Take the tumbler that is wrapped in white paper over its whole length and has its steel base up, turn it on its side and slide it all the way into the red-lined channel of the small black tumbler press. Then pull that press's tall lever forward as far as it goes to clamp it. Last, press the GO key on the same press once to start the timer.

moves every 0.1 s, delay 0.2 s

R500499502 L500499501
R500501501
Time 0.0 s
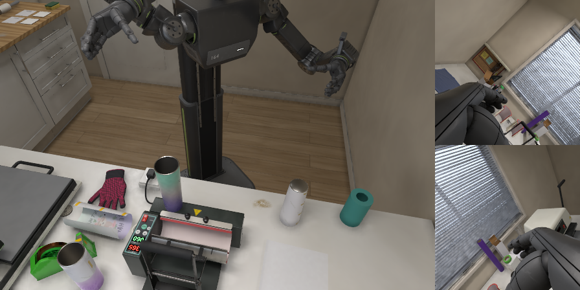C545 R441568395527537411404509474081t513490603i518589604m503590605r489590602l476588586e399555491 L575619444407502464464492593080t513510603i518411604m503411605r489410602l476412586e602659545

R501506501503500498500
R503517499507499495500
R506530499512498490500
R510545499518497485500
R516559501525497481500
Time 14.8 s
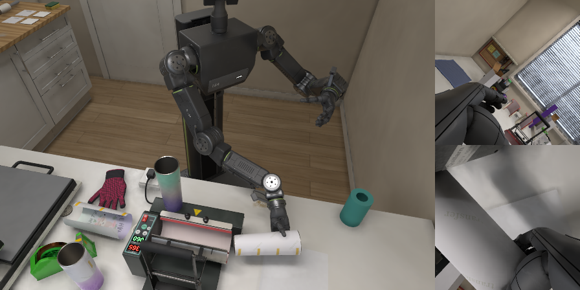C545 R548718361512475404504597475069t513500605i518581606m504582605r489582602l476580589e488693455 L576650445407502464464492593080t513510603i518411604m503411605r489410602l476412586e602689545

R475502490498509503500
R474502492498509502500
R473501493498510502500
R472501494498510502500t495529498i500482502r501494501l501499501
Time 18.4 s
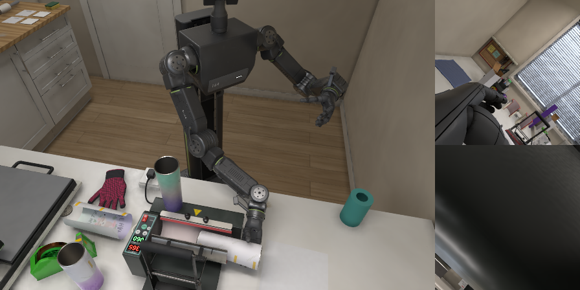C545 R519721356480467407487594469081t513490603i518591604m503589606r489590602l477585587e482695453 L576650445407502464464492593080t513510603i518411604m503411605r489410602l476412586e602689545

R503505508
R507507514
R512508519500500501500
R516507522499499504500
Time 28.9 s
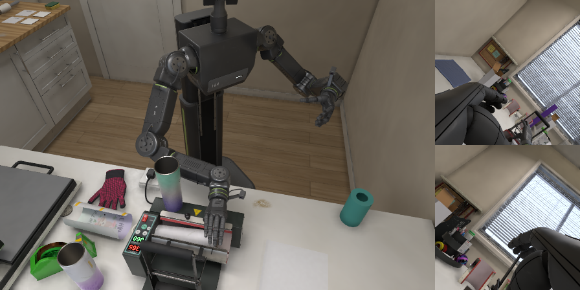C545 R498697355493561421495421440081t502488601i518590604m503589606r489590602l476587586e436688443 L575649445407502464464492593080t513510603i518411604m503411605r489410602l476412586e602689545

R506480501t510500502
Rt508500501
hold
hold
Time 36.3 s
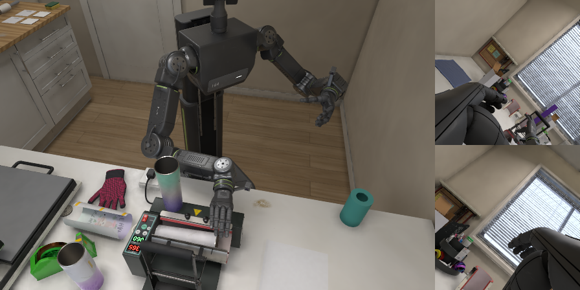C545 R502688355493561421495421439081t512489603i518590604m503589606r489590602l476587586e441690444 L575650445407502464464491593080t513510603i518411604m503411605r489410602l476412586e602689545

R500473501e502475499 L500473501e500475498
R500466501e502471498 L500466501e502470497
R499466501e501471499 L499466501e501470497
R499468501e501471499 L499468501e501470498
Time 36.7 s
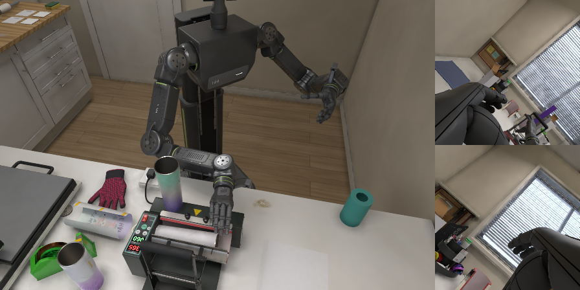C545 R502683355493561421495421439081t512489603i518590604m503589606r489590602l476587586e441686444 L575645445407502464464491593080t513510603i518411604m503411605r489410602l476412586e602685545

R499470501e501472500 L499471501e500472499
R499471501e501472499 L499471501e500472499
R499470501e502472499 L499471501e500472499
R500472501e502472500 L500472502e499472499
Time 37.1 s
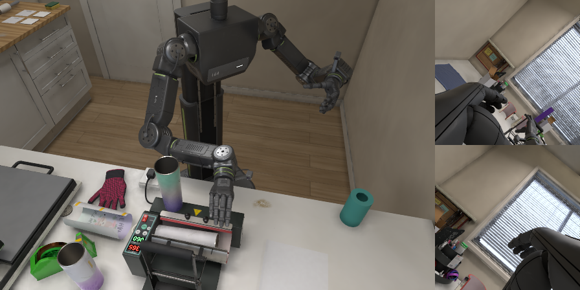C545 R502673355493561421495421439081t512489603i518590604m503589606r489590602l476587586e441676444 L575634445407502464464492593080t513510603i518411604m503411605r489410602l476412586e602675544

R500470501e502471500 L500471502e499471499
R500470501e502470500 L500470501e500471499
R499469501e501470499 L499470501e500470499
R499471501e501471500 L499471501e500471499
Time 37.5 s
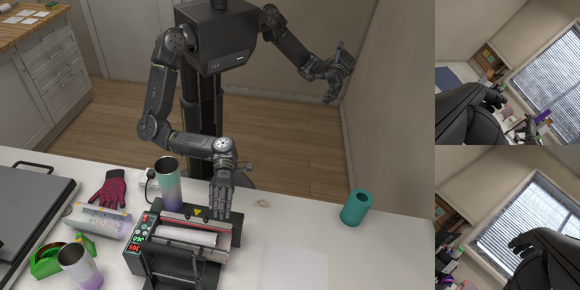C545 R502664355493561421495421439081t512489603i518590604m503589606r489590602l476587586e441668444 L575626445407502464464492593080t513510603i518411604m503411605r489410602l476412586e602666544

R499471501e501471500 L499472501e500472499
R499473501e501472500 L499473501e499473499
R500476502e501473501 L499476501e498474500
R499483501e502479501 L499483501e497480501
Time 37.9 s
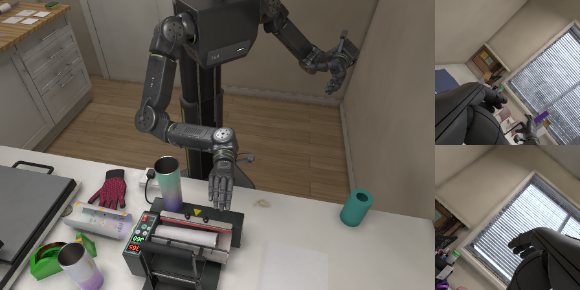C545 R502655355493561421495421439081t512489603i518590604m503589606r489590602l476587586e441658444 L575616445407502464464492593080t513510603i518411604m503411605r489410602l476412586e602657544

Re502487501
hold
R500498501 L500498501
hold
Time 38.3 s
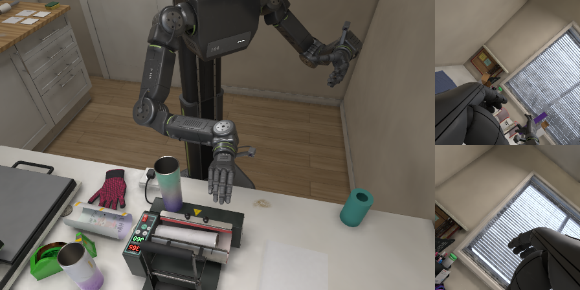C545 R502649355493561421495421439081t512489603i518590604m503589606r489590602l476587586e441651444 L575610445407502464464492593080t513510603i518411604m503411605r489410602l476412586e602650545

hold
hold
hold
hold
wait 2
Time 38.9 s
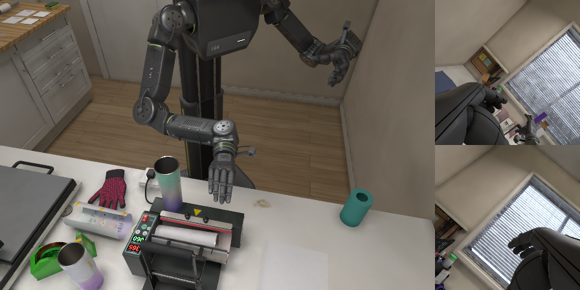C545 R502649355493561421495421439081t512489603i518590604m503589606r489590602l476587586e441651444 L575610444407502464464491593080t513510603i518411604m503411605r489410602l476412586e602650545

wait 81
R498498499499497500500
R496497498499493500500
R493495495499488501500
R491493492499483501500
R489491490499480501500
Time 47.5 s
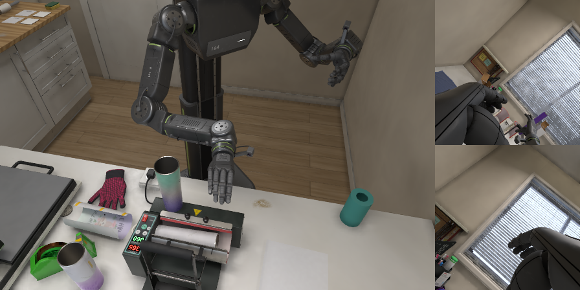C545 R502648354496560420498420440081t512489603i518590604m503589606r489590602l476587586e440650444 L575610444407502464464491593080t513510603i518411604m503411605r489410602l476412586e602650545

R488491489498477501500
R487490488498475501500
R487489488498474502500
R487489487498474502500
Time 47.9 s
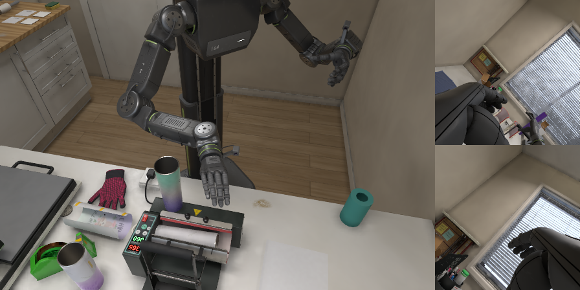C545 R499646351513559420512419442081t512489603i518590604m503589606r489590602l476587586e430645443 L575610444407502464464492593080t513510603i518411604m503411605r489410602l476412586e602650545

R487489487498475502500
R487489487498475501500e483476494
R488489487499475501500
R488490488499475502500
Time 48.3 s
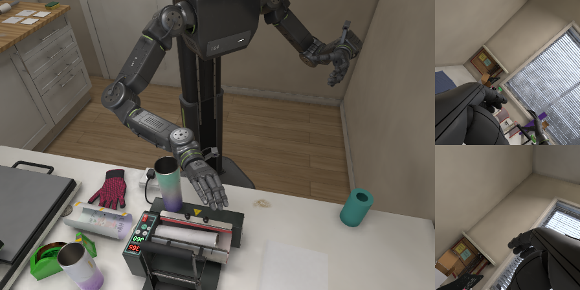C545 R496643346533558425529419450081t512489603i518590604m503589606r489590602l476587586e420637442 L575610444407502464464492593080t513510603i518411604m503411605r489410602l476412586e602650545

R488491488501476502500
R489493491503479501500e510499492
R491495493507483500500e509493490
R494498497513489500500e503483489
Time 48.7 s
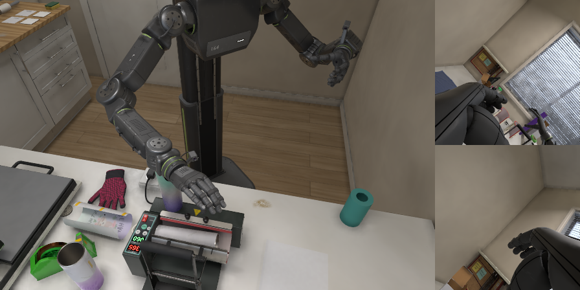C545 R493640342551558436542419460081t512489603i518590604m503589606r489590602l476587586e418632441 L575610444407502464464491593080t513510603i518411604m503411605r489410602l476412586e602650545

R495500499518495500500
R496502501521499500500
R495503502523502500500
R496504503524503501500
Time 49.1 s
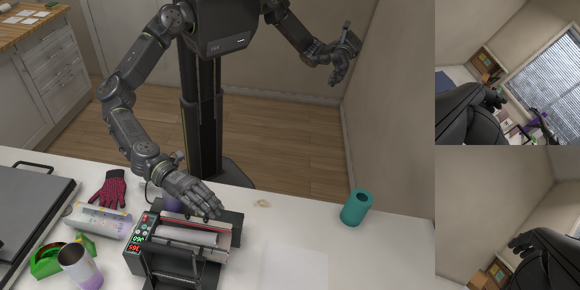C545 R491640341558566452547425454081t512489603i518590604m503589606r489590602l476587586e419628438 L575610444407502464464491593080t513510603i518411604m503411605r489410602l476412586e602650545

R496505503525504501500
R495505503525504501500
R495505503526504500500t500501501i500499501m500499500r500499500l500501500
R495505502525504501500t501500500m500500499r500500499
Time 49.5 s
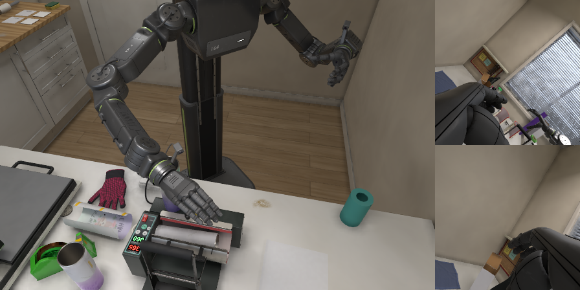C545 R490642342556577469546439435081t512489603i518590604m503589606r489590602l476587586e417617434 L575610444407502464464492593080t513510603i518411604m503411605r489410602l476412586e602650545

R496506502525505501500t500503501i500497501m500498499r500498500l500499501
R495507500523506503500m500498500
R493507498520509504500t500504501m500497500r500497500
R490508494516512507500i500497501m500499501r500497500l500498501e512484490
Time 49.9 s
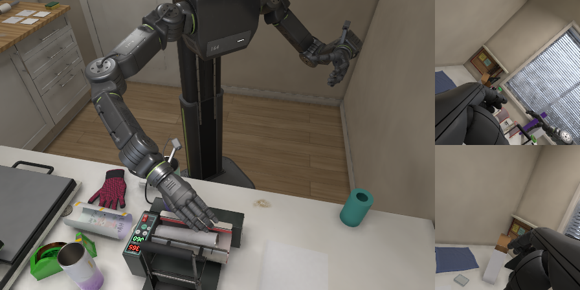C545 R489644343555583488543460419081t513491604i518587605m503588605r489589602l476587586e418611432 L575610444407502464464491593080t513510603i518411604m503411605r489410602l476412586e602650545

R488509492513515510500t500509502i500493501m500496500r500495500l500497502
R486509489510517513500t500503500i500496500m500496500
R485510488508518515500t500507502i500497501m500498500r500495500l500497501
R484510486507519515500t500499499i500500499m500499500r500499500l500499501
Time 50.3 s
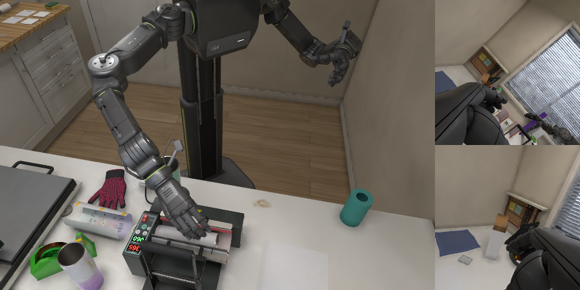C545 R485648341547588498535479409074t513497605i518582606m503585605r489584602l477583588e421606429 L575610444407502464464491593080t513510603i518411604m503411605r489410602l476412586e602650545

R484511486507519515500t500502499i500497500m500495500r500496500l500498501
R485510486507519515500t500500499i500498499m500495500
R486509488506517514500t500501499i500498500
R488507490505514512500t500506500i500496500
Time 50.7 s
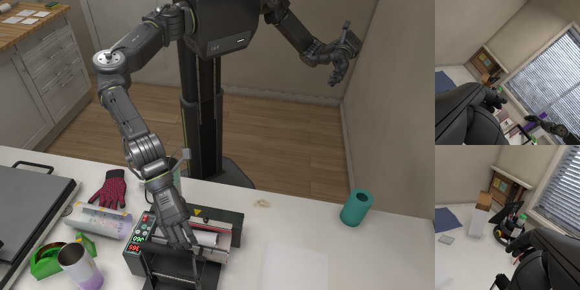C545 R480652336532595498518491402068t513499605i518579606m503581605r489580602l477581589e425602427 L575610444407502464464491593080t513510603i518411604m503411605r489410602l476412586e602650545

R491505493504511509500t500501500i500499500
R494503496
R497501499501504503500
hold
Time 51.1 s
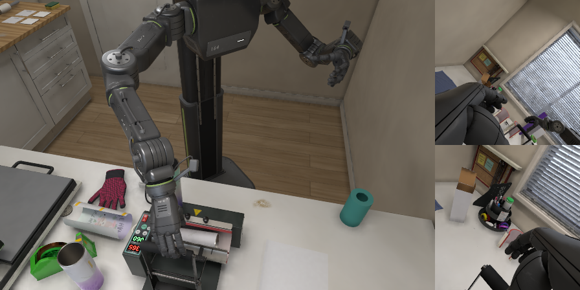C545 R476654333520598499503499400063t513502605i517577605m503579605r489579602l477580590e432601424 L575610444407502464464491593080t513510603i518411604m503411605r489410602l476412586e602650545

hold
hold
hold
hold
hold
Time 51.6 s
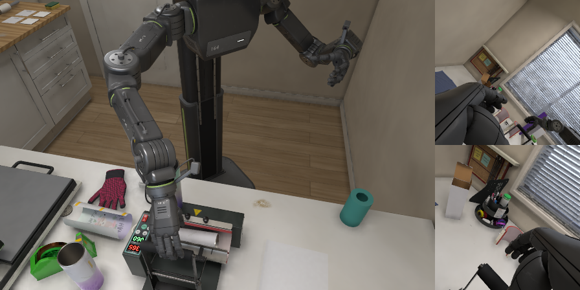C545 R475655332518598499501499400065t513501605i517578605m503579605r489579602l477580590e434601424 L575610444407502464464491593080t513510603i518411604m503411605r489410602l476412586e602650545

R501499503
hold
R501498503
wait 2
R500499502
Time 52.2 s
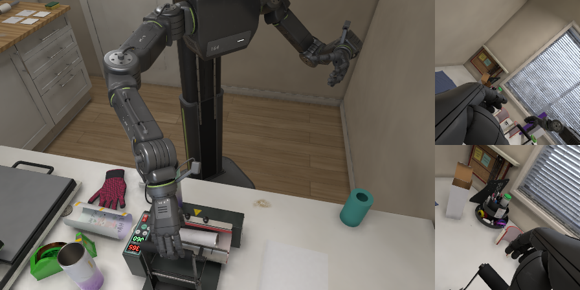C545 R476655332518598499501499400065t513501605i517578605m503579605r489579602l477580590e434601424 L575610444407502464464491593080t513510603i518411604m503411605r489410602l476412586e602650545

hold
R500500502t500502500i500497500m500497500r500498500l500498501
R500506502t500504500i500496500m500495500r500495500l500496502
R499513502i500495500
R498525502t500504500i500495500m500495500r500495500l500496501
R498534502t500506500i500495500m500495500r500495500l500494501
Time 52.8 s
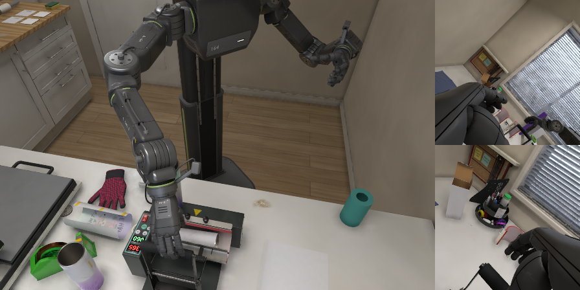C545 R476655332518598499501499400059t513503605i517575605m503575605r489576602l477577591e434601424 L575610444407502464464492593080t513510603i518411604m503411605r489410602l476412586e602650545

R498540502t500504500i500495500m500495500r500495500l500494500
R498541503501500501500t500504500i500495500m500495500r500495500l500495500
R498536505502501501500t500503500i500496500m500495500r500496500l500497500
R499529508503502500500t500504500i500499500l500498500
